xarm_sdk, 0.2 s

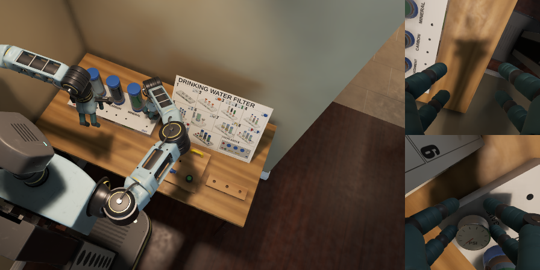R 559 -97 59, 1 0 -100, -87 49 -1, 25, tips 19 -22 131, 19 20 130, -19 27 132, -19 -27 131. L 341 31 311, 0 0 -100, -94 -33 0, 56, tips 19 36 130, 19 -36 131, -19 -36 131, -19 36 131. Base. Camera -35 -456 1322, 41 9 -91, 36 -93 8
right.set_servo_cartesian([558.9, -97.4, 59.1, -179.7, 0.2, -119.1])
right.set_gripper_position(192)
right.move_thumb(18.6, -21.9, 130.7)
right.move_index(18.6, 19.5, 130.4)
right.move_middle(-18.6, 27.4, 131.6)
right.move_ring(-18.6, -26.6, 131.3)
left.set_servo_cartesian([340.7, 31.3, 311.0, 180.0, -0.3, -70.9])
left.set_gripper_position(424)
left.move_thumb(19.1, 36.0, 130.4)
left.move_index(18.6, -35.9, 130.6)
left.move_middle(-18.6, -35.8, 130.8)
left.move_ring(-18.6, 35.6, 131.0)
base.move(0.0, 0.0, 0.0)

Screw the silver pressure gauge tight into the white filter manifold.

right.set_servo_cartesian([552.2, -91.1, 58.4, -179.7, 0.1, -145.6])
right.set_gripper_position(236)
right.move_thumb(18.6, -23.1, 131.4)
right.move_index(18.6, 23.7, 131.4)
right.move_middle(-18.6, 22.0, 131.4)
right.move_ring(-18.6, -21.6, 131.3)
left.set_servo_cartesian([341.1, 31.6, 310.9, 180.0, -0.2, -70.8])
left.set_gripper_position(426)
left.move_thumb(18.7, 36.6, 130.3)
left.move_index(18.6, -36.6, 130.6)
left.move_middle(-18.6, -36.0, 130.8)
left.move_ring(-18.6, 35.5, 131.0)
